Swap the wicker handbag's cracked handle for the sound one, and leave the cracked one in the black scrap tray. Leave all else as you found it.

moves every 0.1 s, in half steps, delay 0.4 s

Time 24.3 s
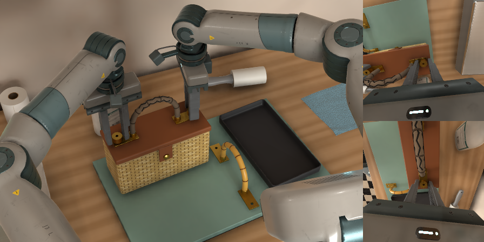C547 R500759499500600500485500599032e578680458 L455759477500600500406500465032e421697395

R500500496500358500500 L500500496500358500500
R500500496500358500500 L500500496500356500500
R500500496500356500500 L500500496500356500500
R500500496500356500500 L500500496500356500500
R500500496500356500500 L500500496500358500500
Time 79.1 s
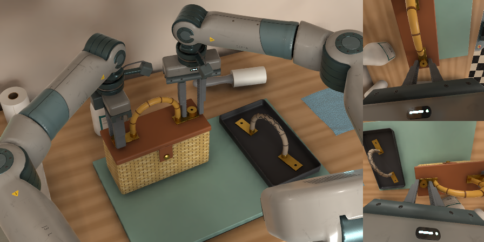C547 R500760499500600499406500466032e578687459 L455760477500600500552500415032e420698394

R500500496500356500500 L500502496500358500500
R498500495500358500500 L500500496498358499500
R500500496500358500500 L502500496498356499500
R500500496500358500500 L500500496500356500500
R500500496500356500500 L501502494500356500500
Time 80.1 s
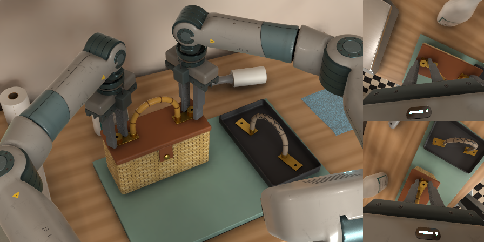C547 R500760499500600500579500439032e579690460 L455760477500600500543500590032e421699394

R498502495501434498500 L500502496500434500500
R498500495501526498500 L500500496500526500468
R498500495500600500500 L500500496500600500500
R498500495500632500500 L500500496500632500500
R498500495500640500500 L500500496500642500500
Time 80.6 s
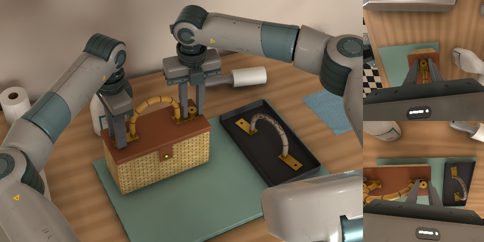C547 R500760499500600500593500537024e579690460 L455760477500600500445500583032e421701395

R498500495500642500500 L500500496500642500500
R498500495500642500500 L500500496500642500500
R498500495500644500500 L500500496500642500500
R498500495500644500500 L499500497500644500500
R498500495501644498500 L499500497500644500500
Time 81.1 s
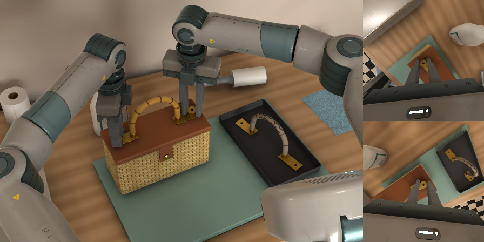C547 R500760499500600500597500474023e579690459 L455760477500600500505500600024e421700394

R498500495501642498500e462506492 L499500497500644500500
R498500495503642499500 L502500496502644501500
R498500495502642501500 L502500496502644501500
R498500495502644501500 L502500496502642501500
R498500495502644501500 L502500496500642500500
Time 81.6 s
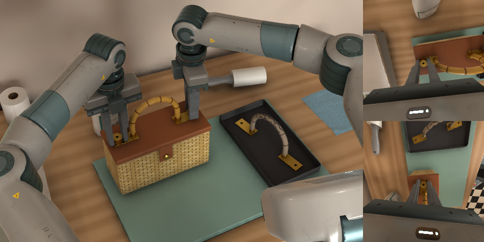C547 R500760499500600500513500401023e578689459 L455760477500600500594500534024e421699394

R498500495502644501500 L502500496500644500500
R498500495502644501500 L502500496500644500500
R498500495501642498500 L502500496501644498500
R498500495501642498500 L502500496501644498500
R498500495501642498500 L502500496501644498500
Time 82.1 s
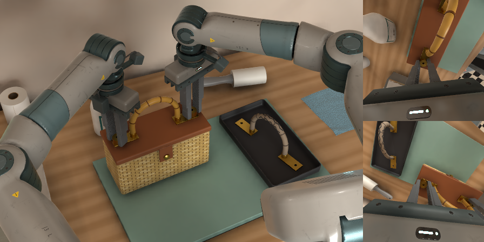C547 R500760499500600500426500433023e578687459 L455760477500600500582500442024e420698394

R498500495501644498500 L502500496501642498500
R500500496501644498500 L503500495500642500500
R500500496501644498500 L503500495500644500500
R500500496501644498500e459508493 L503502495501644498500
R500500496501642498500 L503502495501644498500
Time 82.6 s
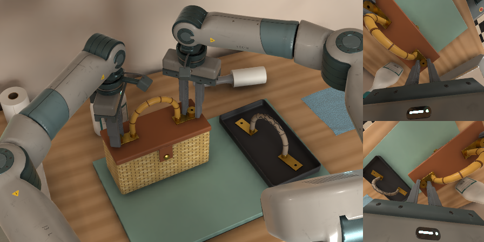C547 R500760499500600500409500542023e578686459 L455760477500600500477500403024e420698394

R500500496501612498500 L500502496500616500500
R498500495500568500500 L502502496502570501500
hold
L502500496
hold
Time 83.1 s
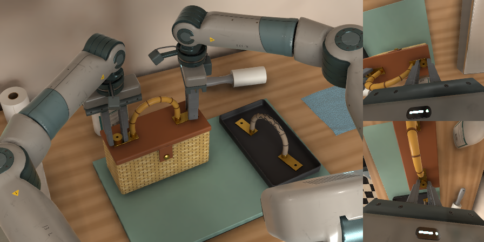C547 R500760499500600500483500599023e578683459 L455760477501600500408500462024e420697394

hold
R498500495500456500510 L502500496501454498510
R498500495500410500509 L502500496501410498508
R500502496500376500500 L500500496501376498500
R502502496500366500500 L500502496498366499500
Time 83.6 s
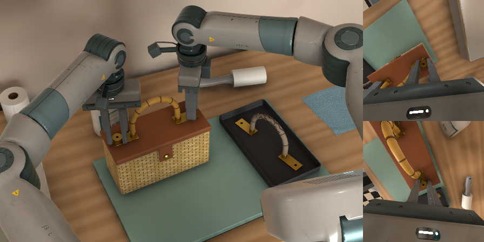C547 R500760499500600500512500599023e578683459 L455760477500600500400500492024e420697394

R502500496500364500500 L499502497498364499500
R500500496500380500468 L499500497500378500468
R500498496500454500500 L499500497500454500500
R498500495500540500500 L500500496500540500500
R498500495502604501500 L500500496500602500500
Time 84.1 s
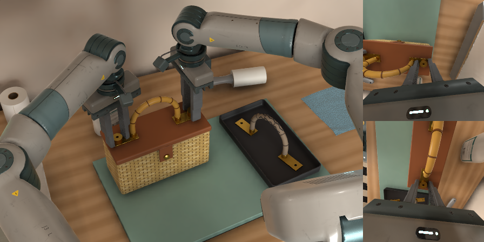C547 R500760499500600500444500583032e578684459 L455760477500600500430500428032e420697394

R500500496502628501500 L500500496502628501500
R500500496500636500500 L500500496503636499500
R500500496500630500500 L500500496500632500500
R500500496501592498500 L500500496500594500500
R499500497501550498500 L502500496
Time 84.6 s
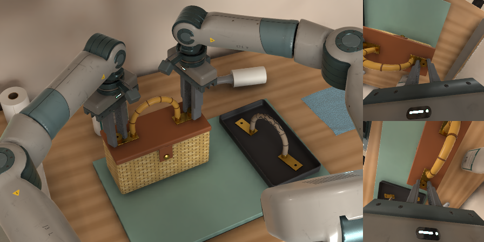C547 R500760499500600500445500583024e578685459 L455760477500600500430500428024e421697394

hold
hold
hold
hold
R500500496502500501512 L505500496501502498512
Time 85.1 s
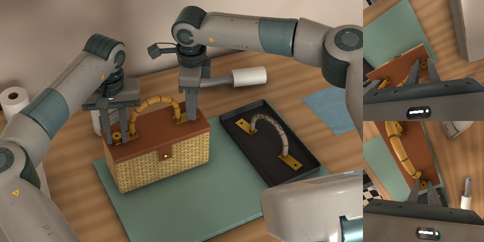C547 R500760499501600500511500599024e578684459 L455760477500600500401500490024e420697394

hold
hold
L502500496500500500500
R500496496 L500496496
R500488496 L500490496
R501476494 L499478493500498500500
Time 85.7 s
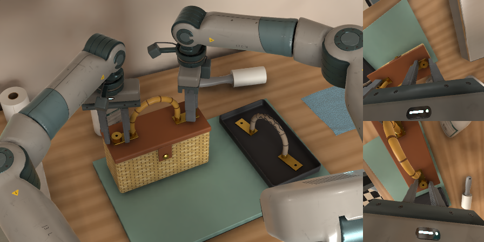C547 R500760499500600500512500599036e578684459 L455760477500600500400500491036e420697394

R507462490500496500500e471498496 L500464487500496500500
R520452483500490500500e493488496 L497452471500488500500
R539444473500480500500 L494446450500478500500
R556448457500470500534 L495448426500468500534
R567452442500460500500 L500454408501460498500
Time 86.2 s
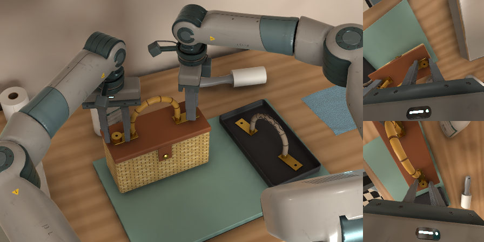C547 R500758499500600500512500599036e578683459 L455758477500600500400500492036e420696394

R570464428498456499500 L509464399499458497500
R566476419498456499500 L519476397498458499500
R551488421498462499500 L526488410498462499500
R534496437498472499500 L524496431498472499500
R520500456498482499500 L518500455498482499500
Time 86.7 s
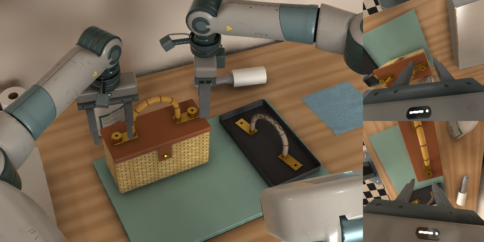C547 R508748493500600501496499600070e590675459 L455748466500600501403500475070e413691388

L510502476
hold
hold
hold
hold
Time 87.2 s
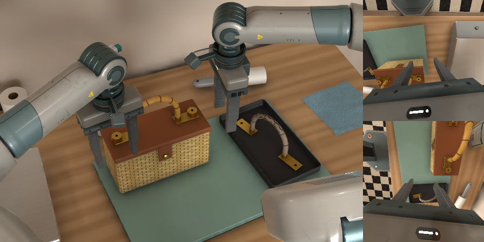C547 R519744479500600501470499596070e604672458 L459744449500600501413500451070e405690380

hold
hold
hold
hold
hold
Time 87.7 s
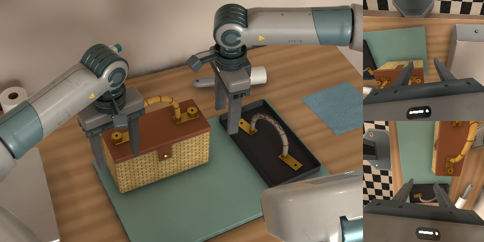C547 R520745478500600500469500595070e604673458 L459745448500600500413500450070e405690380

hold
hold
hold
hold
hold
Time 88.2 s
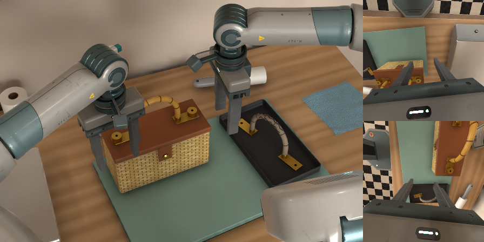C547 R520745478500600500469500595070e604673458 L459745448500600500413500450070e405690380

done
